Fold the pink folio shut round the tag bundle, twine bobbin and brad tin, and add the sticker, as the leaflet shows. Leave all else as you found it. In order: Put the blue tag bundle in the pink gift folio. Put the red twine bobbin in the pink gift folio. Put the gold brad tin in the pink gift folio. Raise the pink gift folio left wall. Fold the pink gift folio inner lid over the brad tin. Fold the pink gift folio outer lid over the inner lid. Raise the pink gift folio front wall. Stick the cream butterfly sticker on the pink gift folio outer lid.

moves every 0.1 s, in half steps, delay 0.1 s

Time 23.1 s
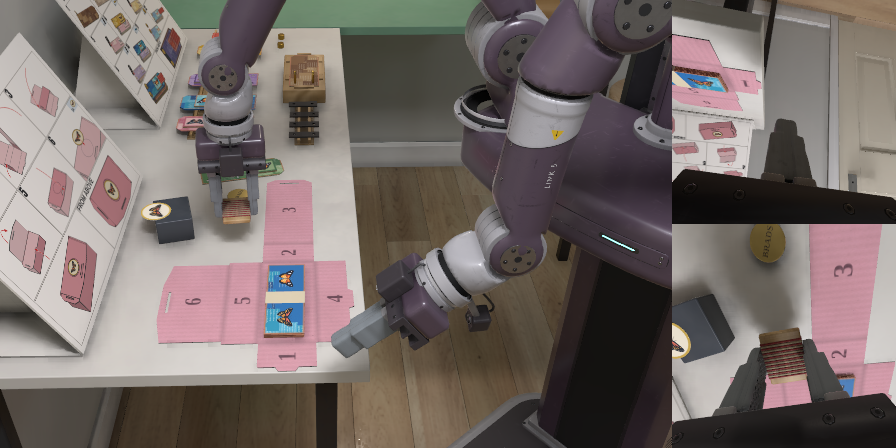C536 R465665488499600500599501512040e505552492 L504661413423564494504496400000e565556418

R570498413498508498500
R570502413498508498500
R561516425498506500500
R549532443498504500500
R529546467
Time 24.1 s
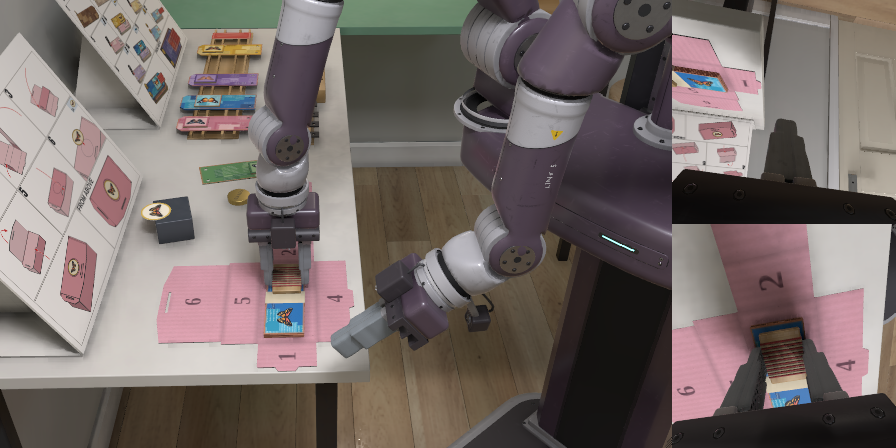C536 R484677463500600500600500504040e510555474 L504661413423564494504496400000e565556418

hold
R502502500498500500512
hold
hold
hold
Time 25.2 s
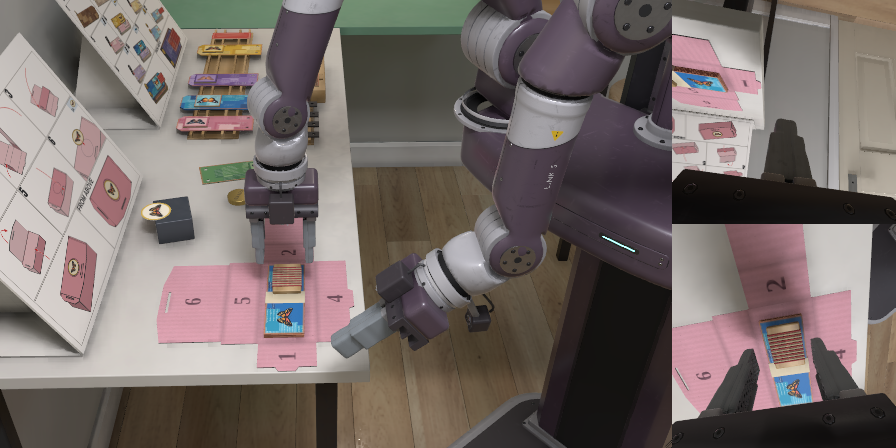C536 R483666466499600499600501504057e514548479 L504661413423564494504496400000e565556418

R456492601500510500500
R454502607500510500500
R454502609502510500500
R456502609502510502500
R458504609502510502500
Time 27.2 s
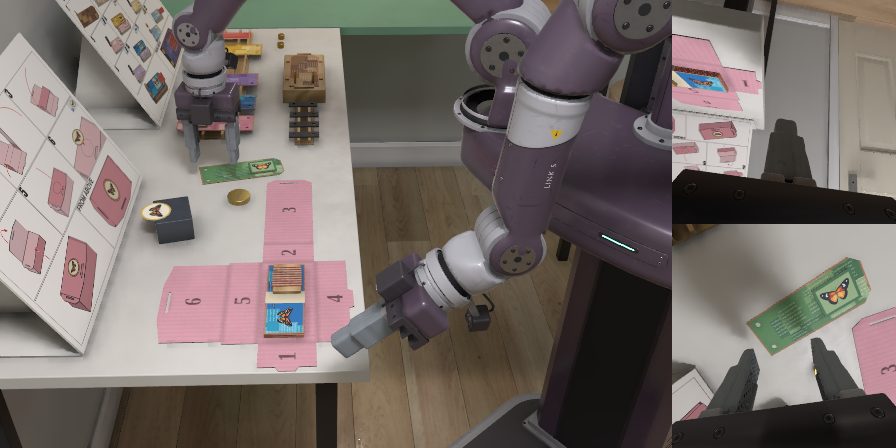C536 R450669533501600499599499487057e497565518 L504661413423564494504496400000e565556418

R502534500
R502514500
R502502500
hold
hold
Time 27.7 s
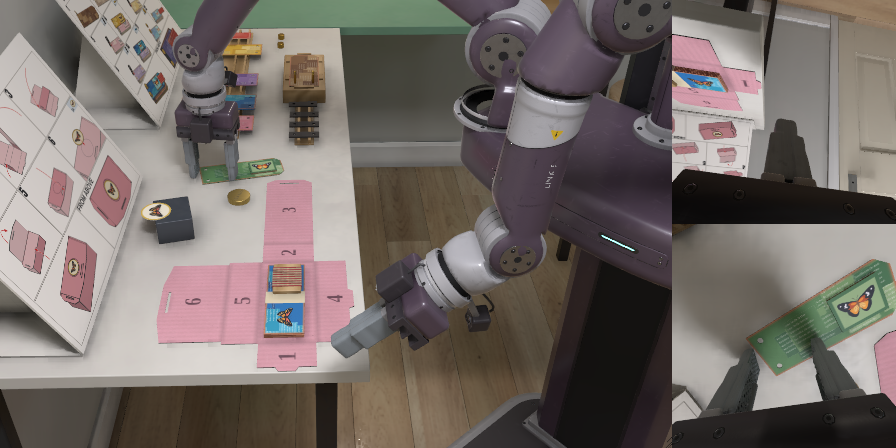C536 R449679534501600500599499487057e494571519 L504661413423564494504496400000e565556418

R502498500500500502471
hold
R502496500500500500500
hold
R502498500
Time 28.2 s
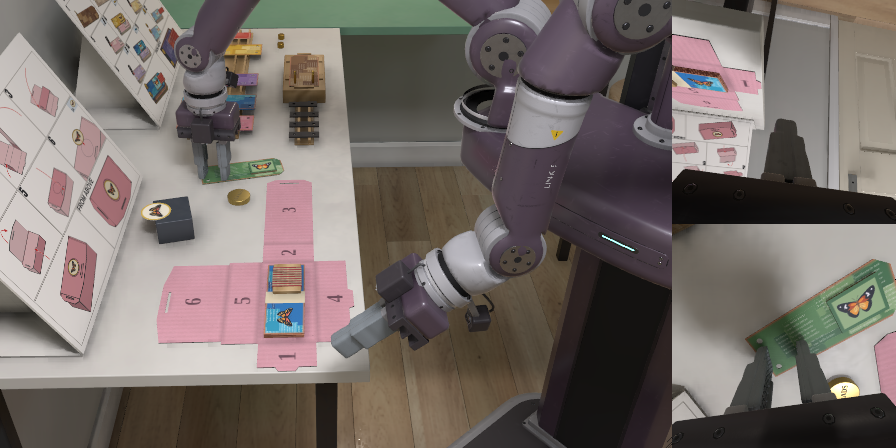C536 R449679534500600500599500487028e494571519 L504661413423564494504496400000e565556418

hold
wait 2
R506472496500500500529
R512450488
R529458465
R545480445
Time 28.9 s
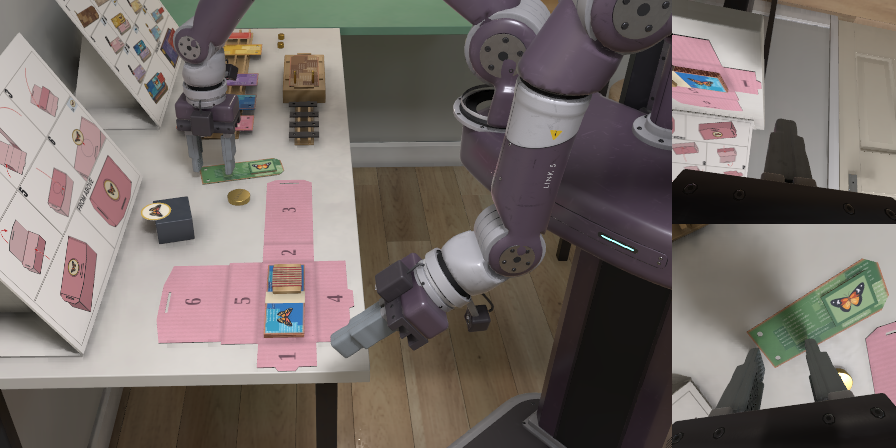C536 R449675534500600500599500487045e496566518 L504661413423564494504496400000e565556418

R553494437
R551504439
R535524457
R518540480
R508532494
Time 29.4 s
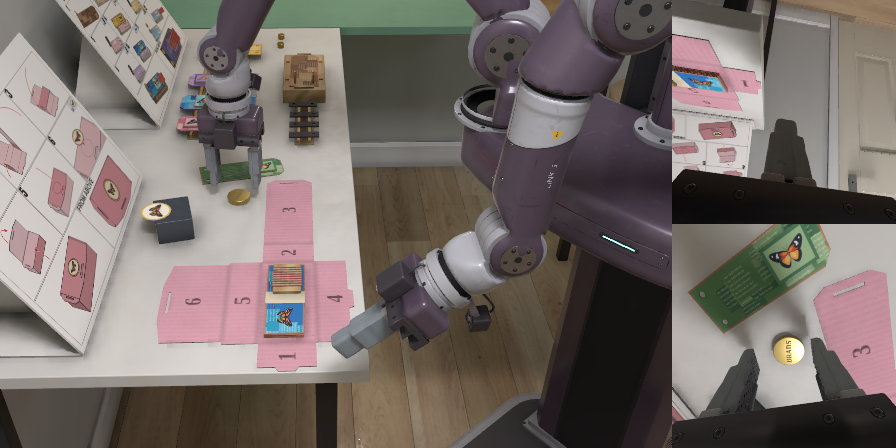C536 R461674519500600500599500487057e500560510 L504661413423564494504496400000e565556418

R504514498
R504504498
hold
R502498500
R502498500500500500471
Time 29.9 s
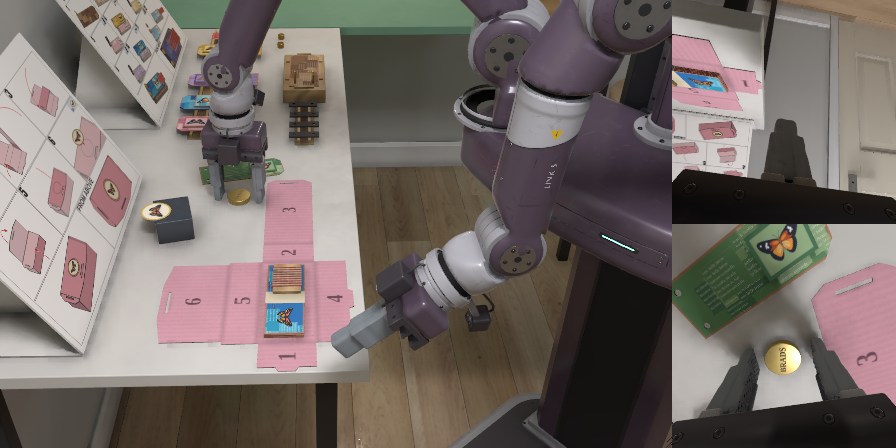C536 R462679518500600500599500487057e498563510 L504661413423564494504496400000e565556418

hold
R502496500
hold
hold
hold
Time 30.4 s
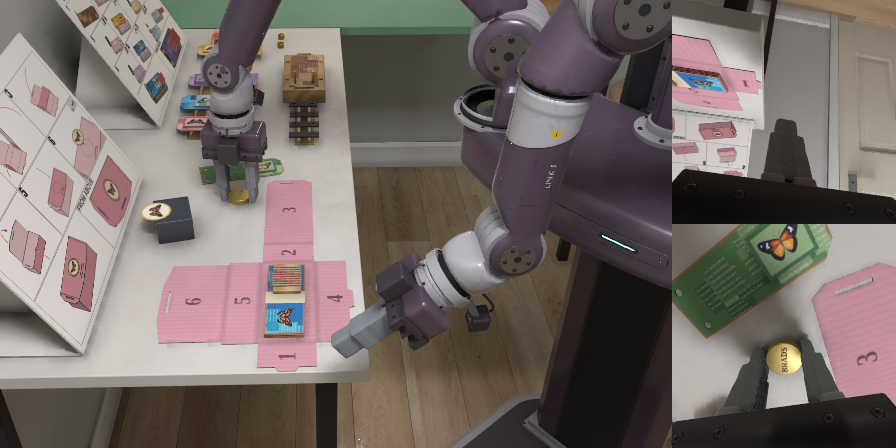C536 R461679518500600500599500487036e498563510 L504661413423564494504496400000e565556418

R502462500
R504428494
R515426464500502500500
R527442428500504500500
R534466401500506500500
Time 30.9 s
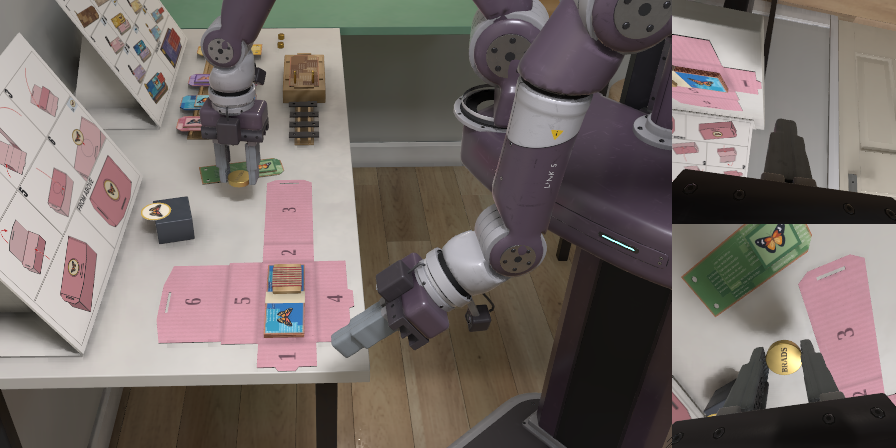C536 R463668515500600500599500486036e504554507 L504661413423564494504496400000e565556418

R538488387500508498500
R542498383498508498500
R542498381498508500500
R542498381498508500500
R544498381498508500500
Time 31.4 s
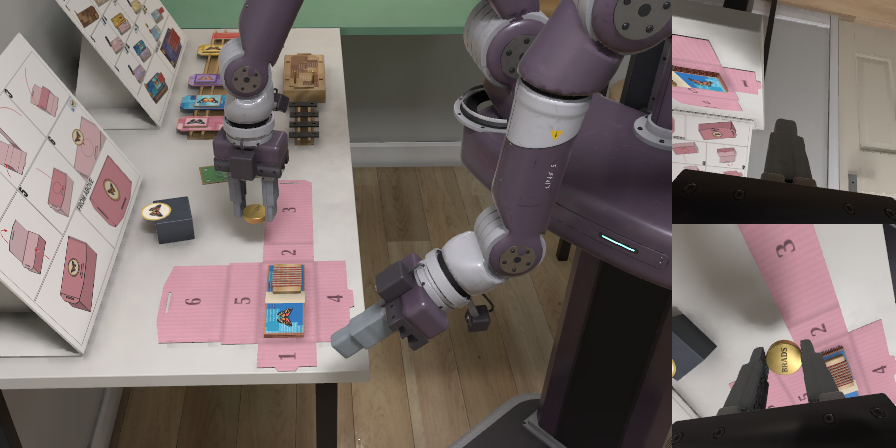C536 R473664482500600501598501479036e510548490 L504661413423564494504496400000e565556418

R544498381498510500500
R542500383498508498500
R538512393496506498500
R532528411496506500500
R521548448498504500500
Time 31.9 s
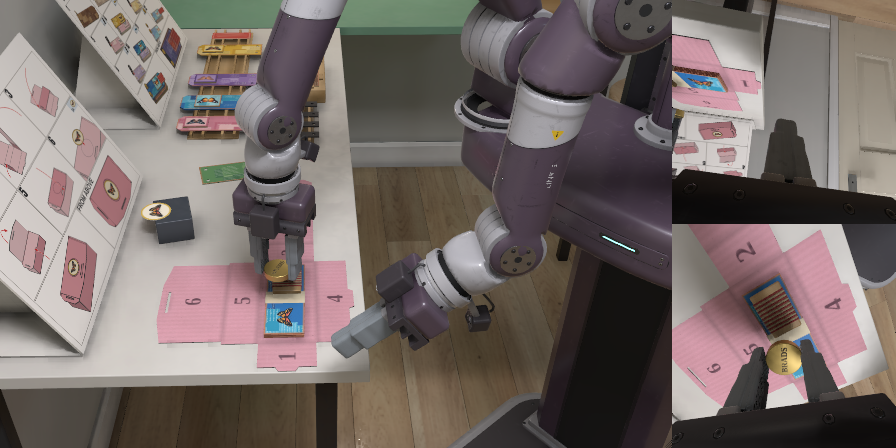C536 R482665453500600501596500472036e515549471 L504661413423564494504496400000e565556418

R508558480498502500500
R502542496
R502518500
R504504500
R504500500
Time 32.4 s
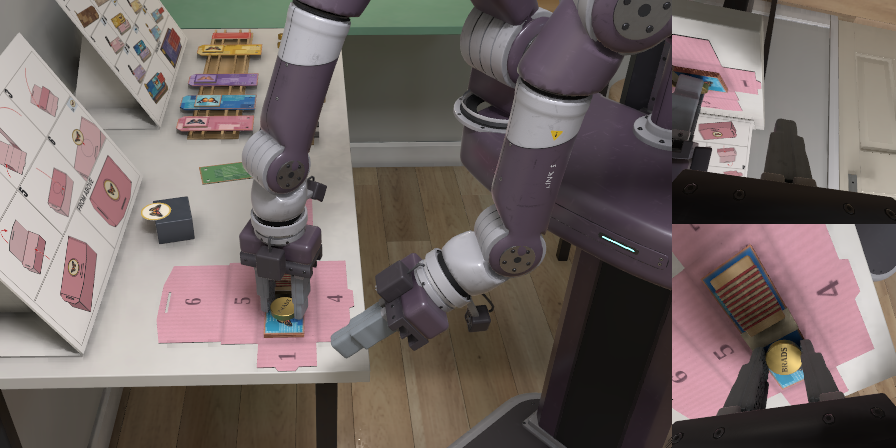C536 R484676446500600500595500470036e512557465 L504661413423564494504496400000e565556418

hold
hold
R502498500500500500513
R502498500
hold
hold
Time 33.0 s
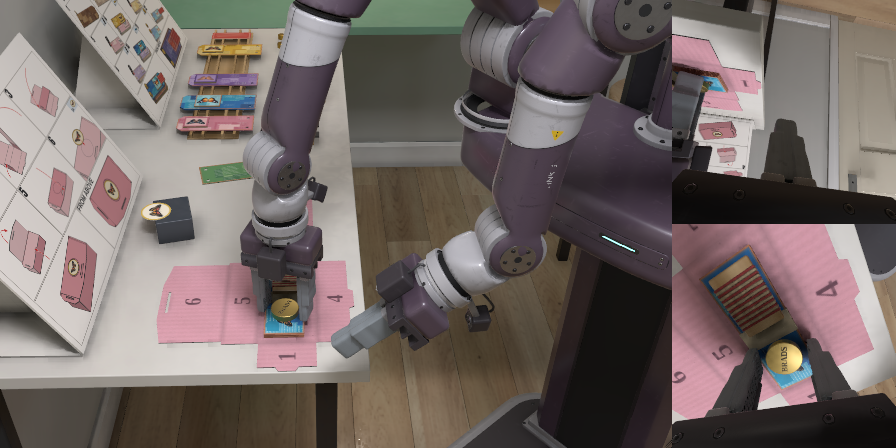C536 R485676446500600500595500470049e512557465 L504661413423564494504496400000e565556418

R502480502
R502448506
R501438528
R501456566
R500480596500500500460
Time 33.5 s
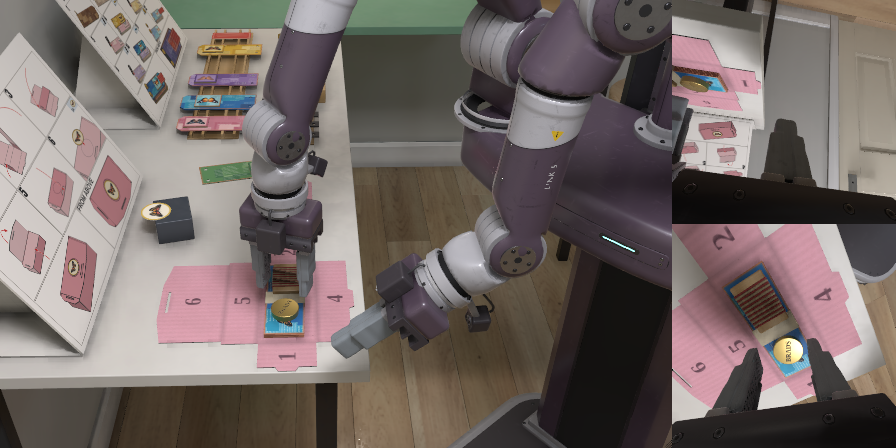C536 R484667451500600500595500470049e515551468 L504661413423564494504496400000e565556418

R498494608500500500460
R498502614502500500468
R498504620
R500504622502500500500
R500504624
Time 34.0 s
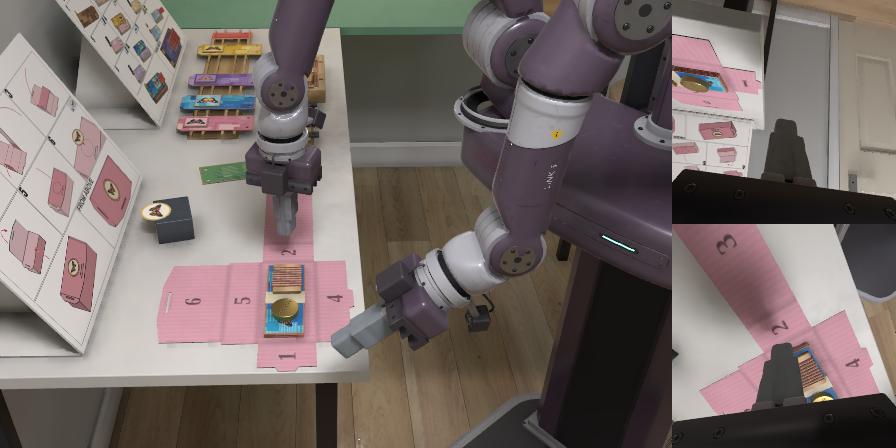C536 R484666482500600499596500470000e514547486 L504661413423564494504496400000e565556418

R498504624 L490510502
R498504624 L468534507
R498504624 L454552511
R498504624 L452558511
R498506620 L466558507
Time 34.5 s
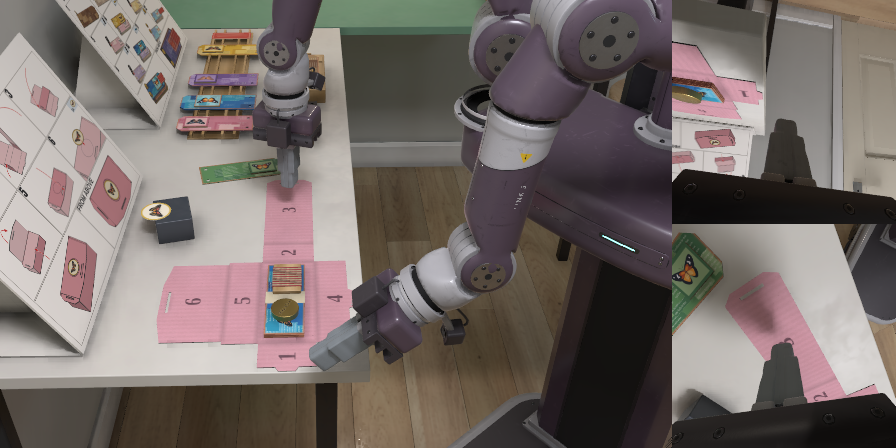C536 R483668515500600499595500470000e513548507 L496670415423564494504496400000e559563419

R500512614 L486556504
R502526588 L500540502
R503548548 L504518500
R502548518502500500500
R502528506
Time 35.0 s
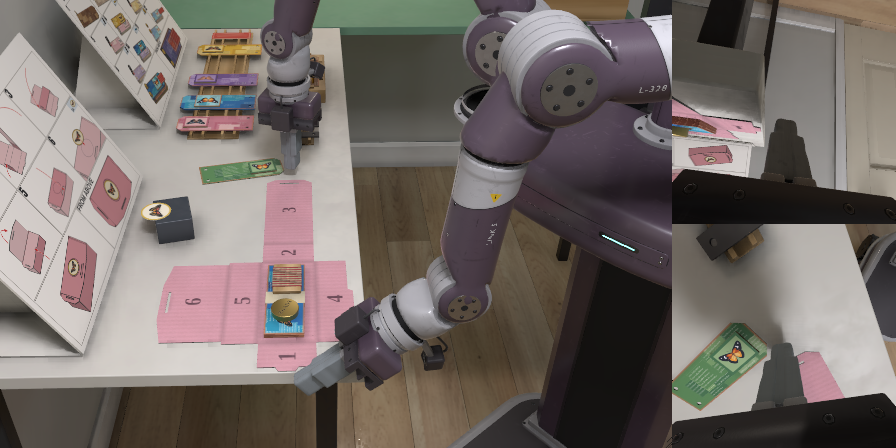C536 R483676537501600499595499470000e510555523 L493680416423564494504496400000e553576420

R502514502
R502508500
R502504496
R504502488
R504502478
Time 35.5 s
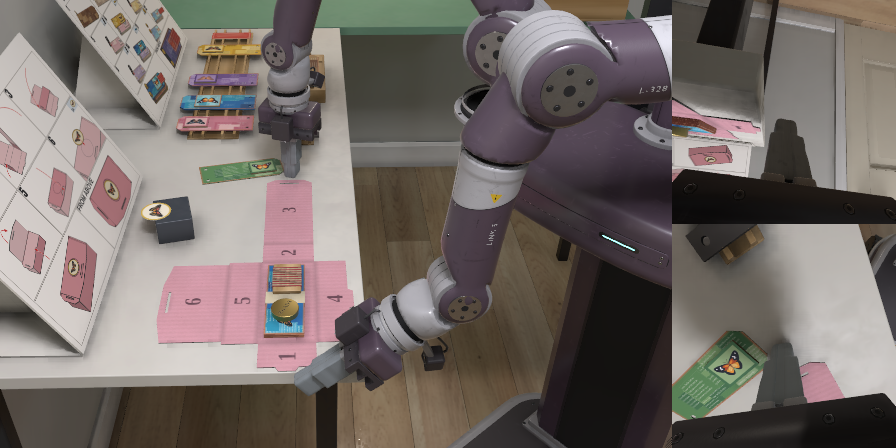C536 R482679537500600500595500470000e508559524 L493680416423564494504496400000e553576420

R505502470
R503502468
R503502472
R504502482
R502502490
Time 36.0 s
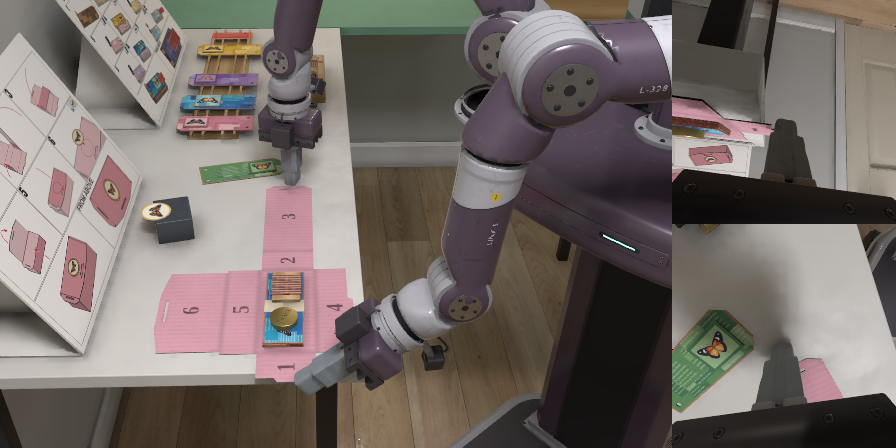C536 R483679531500600500595500470000e508558520 L493680416423564494504496400000e553576420

hold
hold
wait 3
L500498496
hold
hold
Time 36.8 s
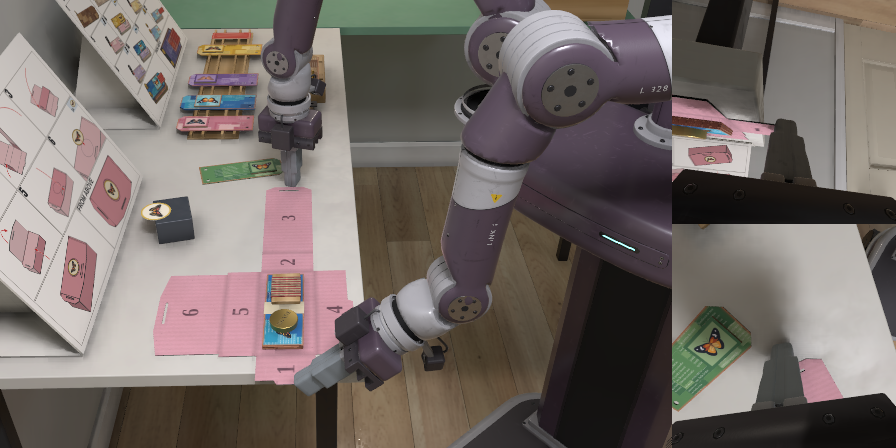C536 R483679530500600500595500470000e508558519 L493680415423564494504496400000e553576420

hold
L500500504
L500500508
R502500496 L500498510
L500498512
L500494510
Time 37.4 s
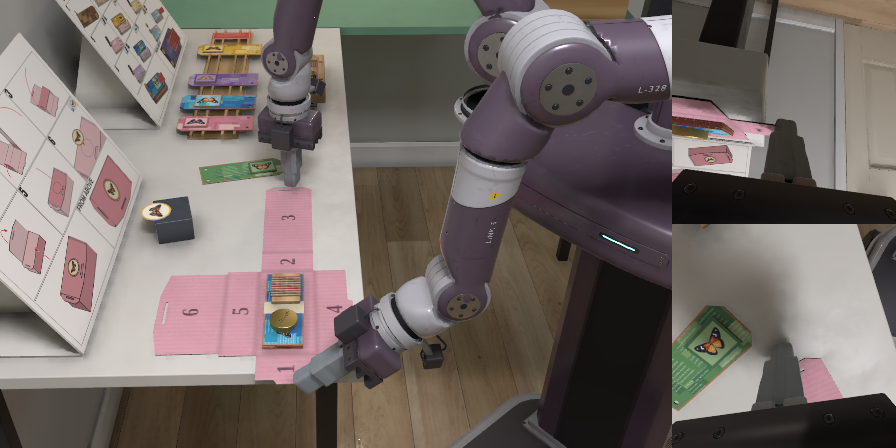C536 R483679530500600501595500470000e508558519 L493680416423564494505496400000e553576421

L502488510
L502486510502502500500
L500486510
L500484512
L500482512
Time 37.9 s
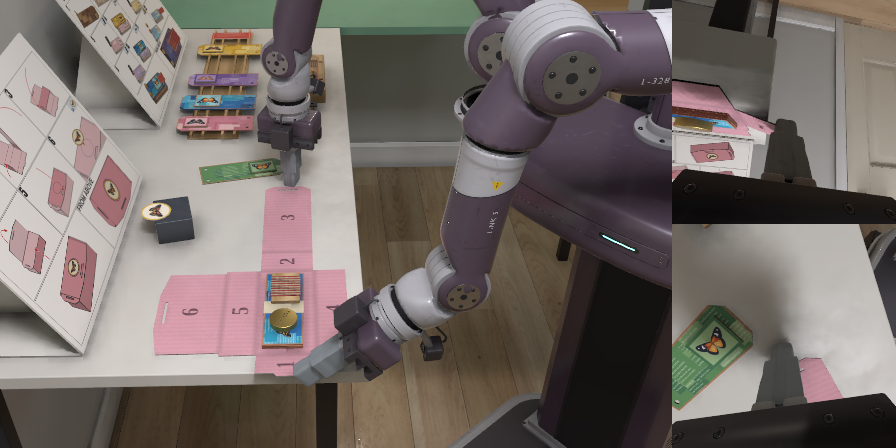C536 R482679531500600501596500470000e508558519 L493677417424564494505496400000e554573421

L500482514
L500484516
L500484520
L500486522
L501490530
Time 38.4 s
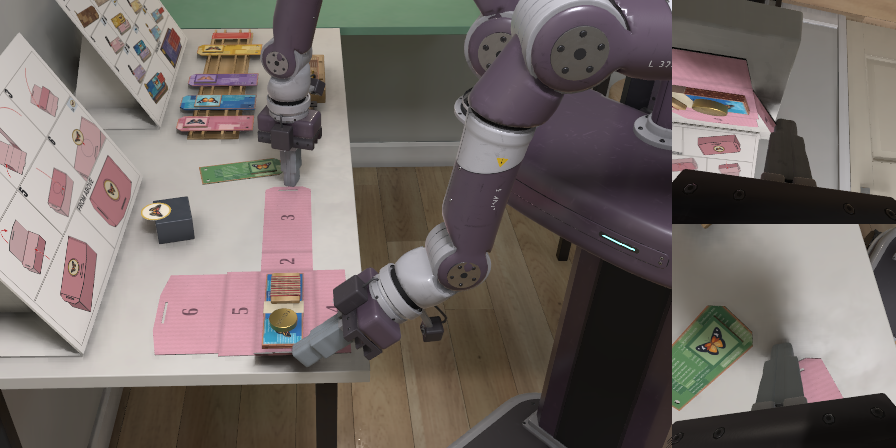C536 R482679531500600501596500470000e508558519 L492672420423564494505496400000e556569424

L501492536
L501498542
L501500540502500500540
L500484518506500500540
L502468494508500500540
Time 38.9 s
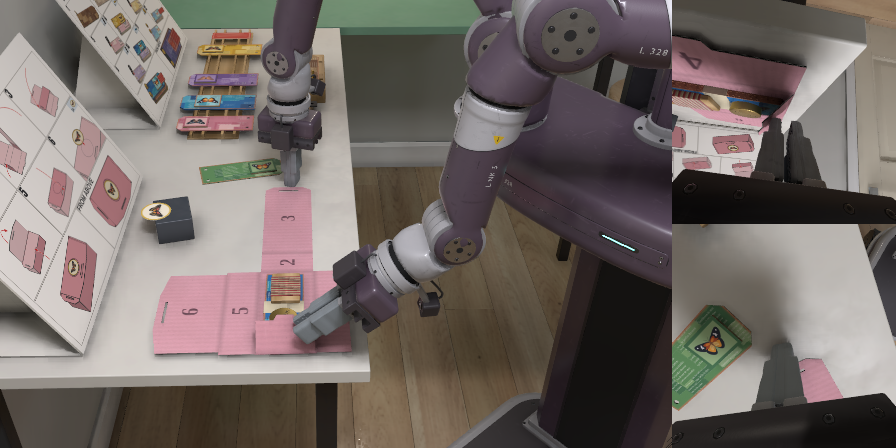C536 R483679530500600500595500470000e508558519 L492670430423564495505497400024e557567431

L508480482504500500513
L510502484
L510522492
R498500500 L510538500
R484498506 L508542502
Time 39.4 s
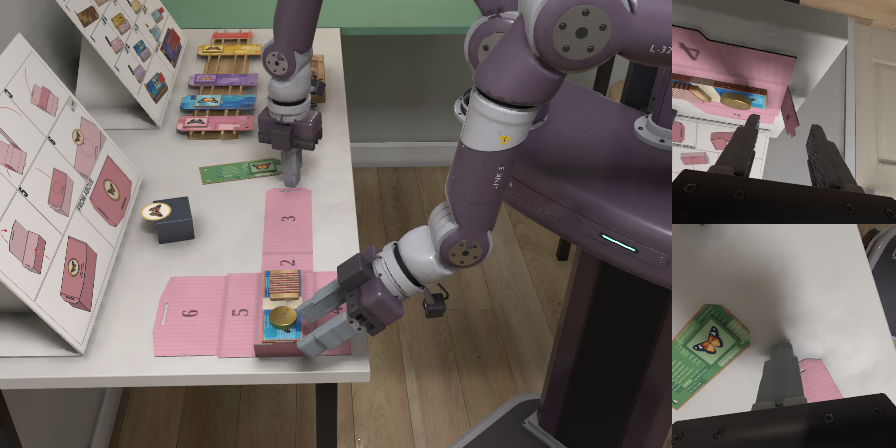C536 R483679530500600500595500470000e508558519 L494670427423564496505500400052e558565428

R470496511 L506536504502500500464
R478496508 L504522508
L504508510
L504500508
L504500504
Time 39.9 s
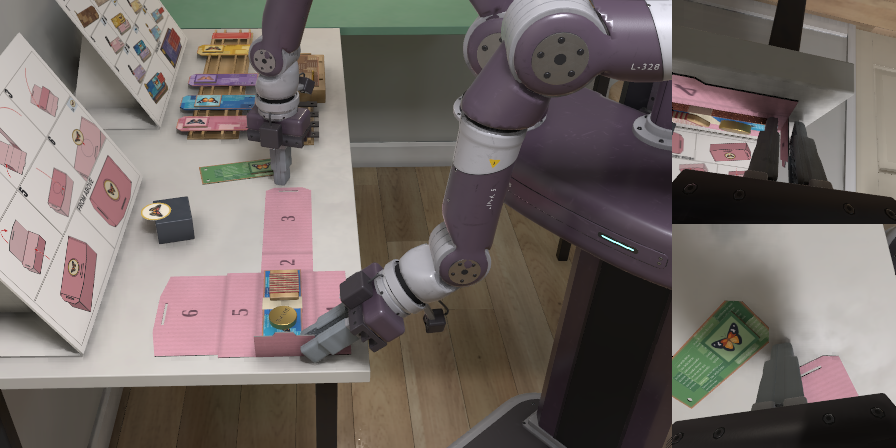C536 R478679531501600500595499470000e506559520 L495677429424564497505500400016e555572430

hold
hold
L502498500500500500484
hold
R502498500
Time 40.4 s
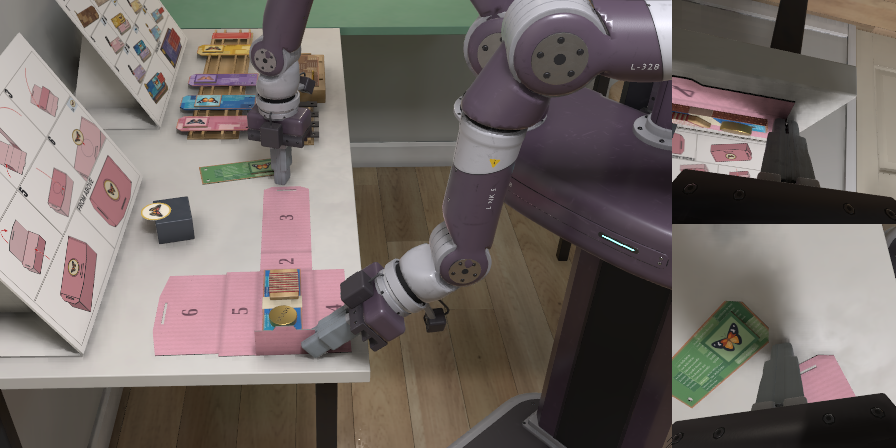C536 R478679532500600500595500470000e506559520 L495677429424564497505500400001e555573430

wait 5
L504498502
hold
hold
hold
R500498502 L502496500498502508500
R500498504 L504494500498502514500
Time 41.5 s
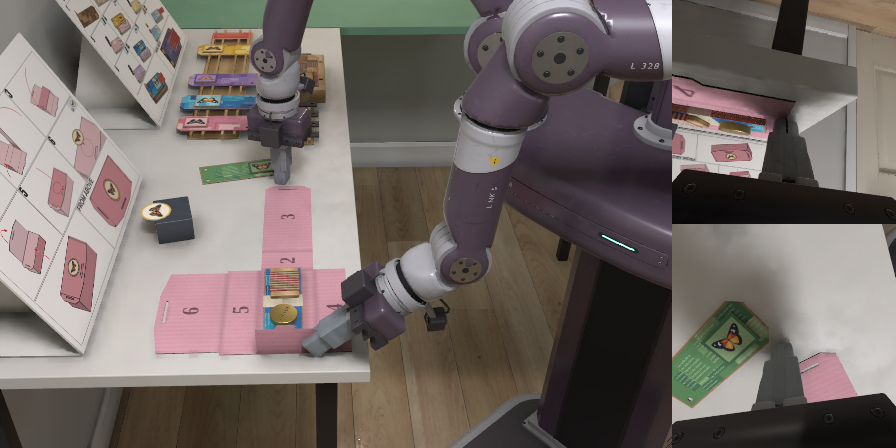C536 R478679532500600500595500470000e506559520 L495677430424565497505500400000e555572430

R502498500 L504494500500500514500
R502498494 L504494500500500510500
R502498488
R504496486
R504490488496500500500
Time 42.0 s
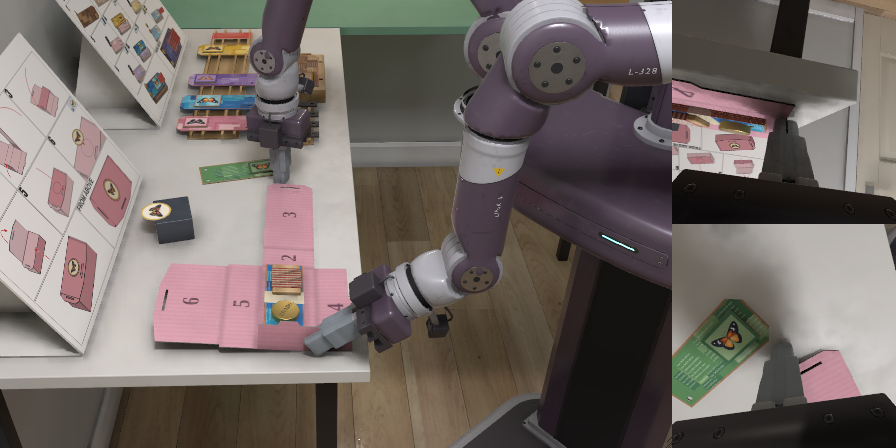C536 R478679531500600500595500470000e506559519 L495677430418557497504500400000e555575430

R506480492490500500500
R506468494486500498500
R506458492482500498500 L500498506502502496500
R506444484474500498500 L498500504502500494500
R505430470468498499500 L498500502500500492500
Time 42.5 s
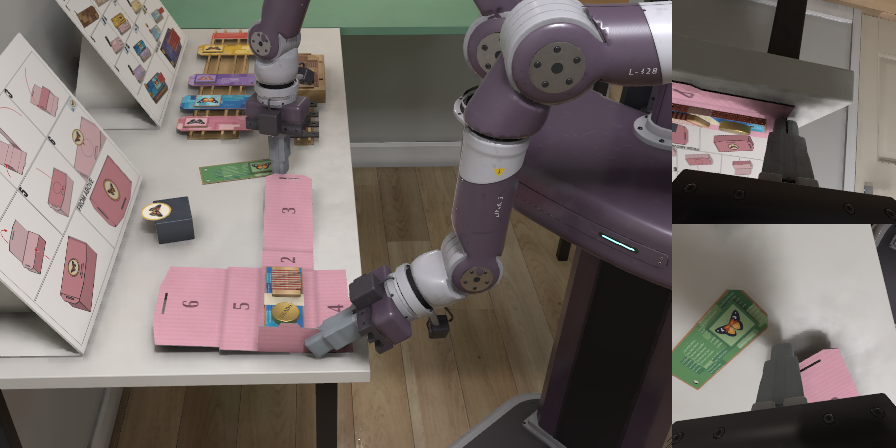C536 R478673530500600492595497470000e509555520 L495677429419559496505500400000e555575430

R507426452466488501500 L500500504500502492500
R513430432466478505500 L500500504502502492500
R520446408468474507500
R518460398472472511500
R518474394476470510500 L502498500
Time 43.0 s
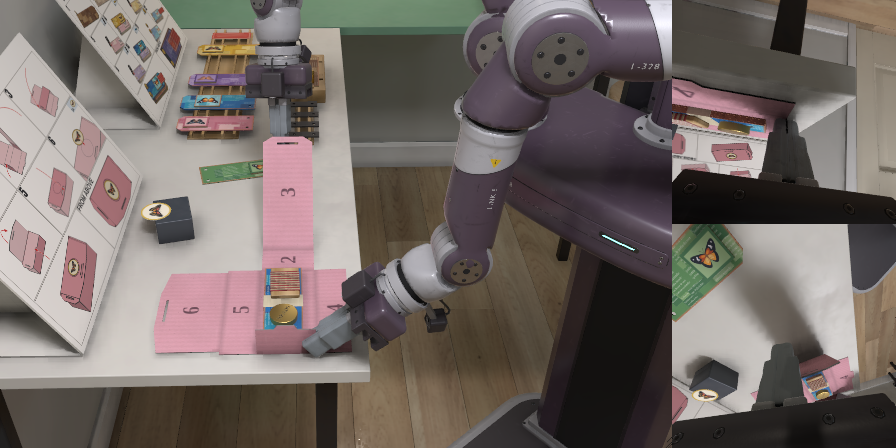C536 R480655515501593464599493485000e517546518 L495677430423564496504500400000e555573430

R522494388482472510530
R514520394486482508500
R510536408488494504500
R507548438
R505554466496500500540
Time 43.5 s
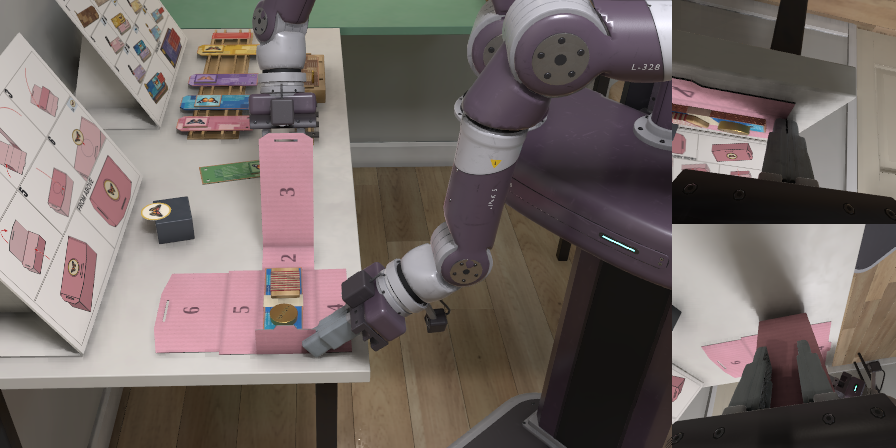C536 R483656487502587451600500505030e516546508 L495677430423564497504500400000e555573430

R504554476498500500540
R504548478498500502533
R504528486
hold
hold
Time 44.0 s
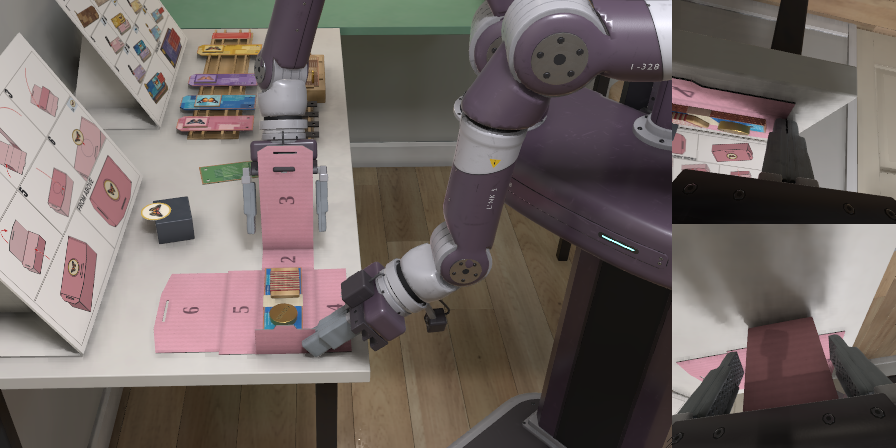C536 R483669480503586450600500505092e509555505 L495677430423564497504500400000e555573430

R504498500
hold
hold
hold
R502498500500500500479
hold
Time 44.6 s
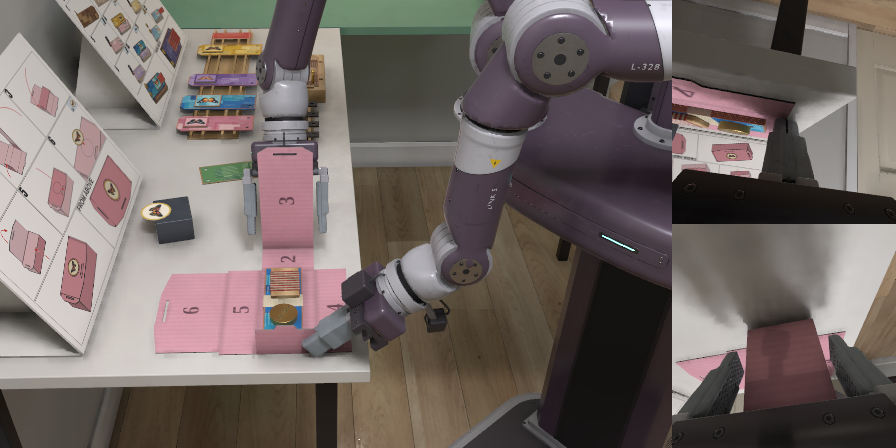C536 R484669480502586450600500505092e510555505 L495677430423564497504500400000e555573430

hold
hold
R502494494504500500500
R504486484510500500500
R505482466516500502490
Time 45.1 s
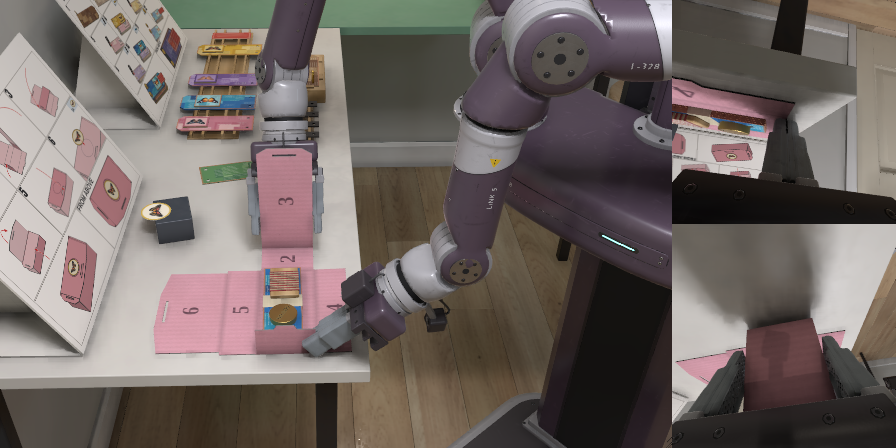C536 R484669480502587451600500505079e510555505 L495677430423564497504500400000e555573430

R505486446522500502500
R505496432526500502500
R507508428530498501500
R507520434530498501500
R507528446528498499500
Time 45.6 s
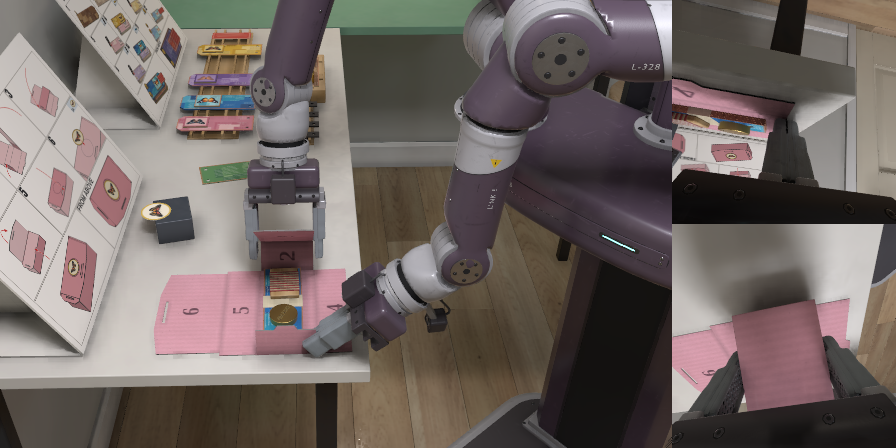C536 R484668463500597475600500503079e512549487 L495677430423564497505500400000e555573430

R505530462524498500500
R506530476518496500500
R504526490512498498500
R504518500
R504512506
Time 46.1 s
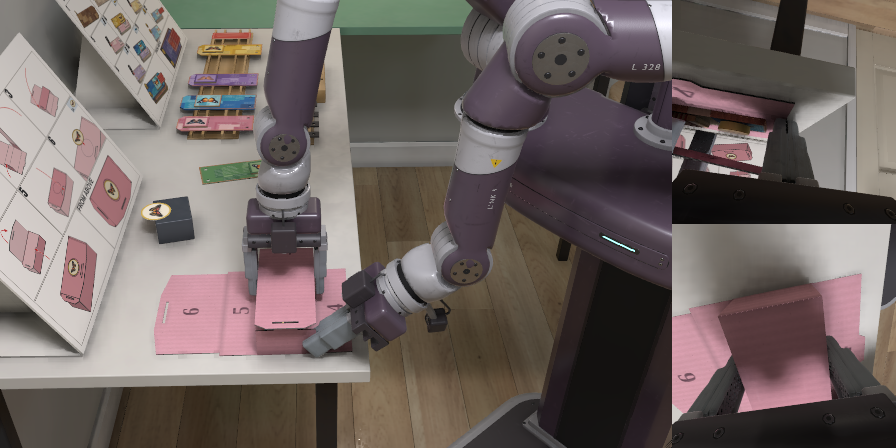C536 R485675455499600493600501504080e507552470 L495677430423564497504500400000e555572430

R502510508
R502512510
R502514512
R502516512
R502510512
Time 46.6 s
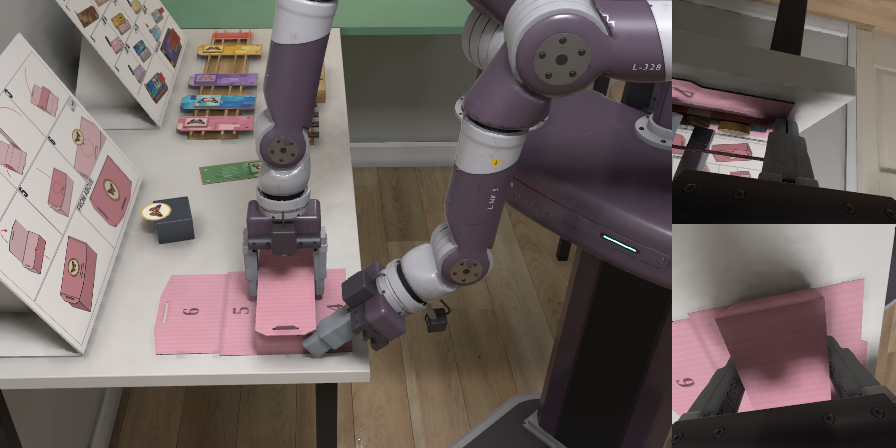C536 R484676456499600493600501504080e506553471 L495677430423564497504500400000e555573430

hold
hold
R500498502500500500500
hold
hold
hold
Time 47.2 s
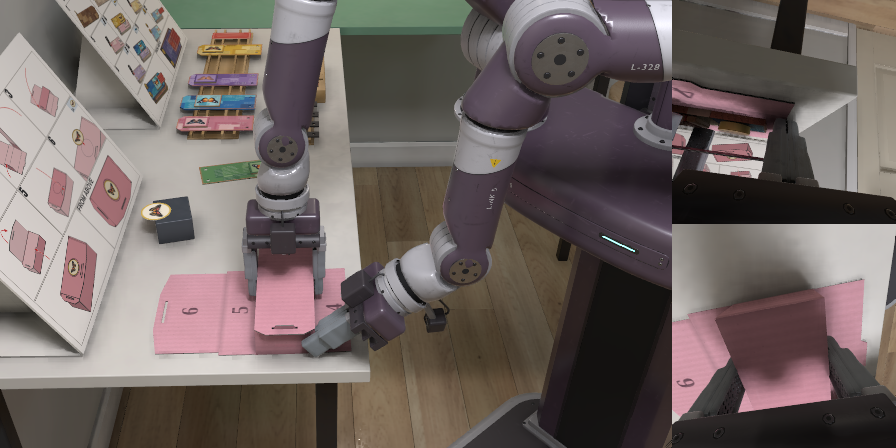C536 R484676456499600493600501504079e506553471 L495677430423564497504500400000e555573430

hold
R502498500
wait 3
R502498500500500500512
hold
hold
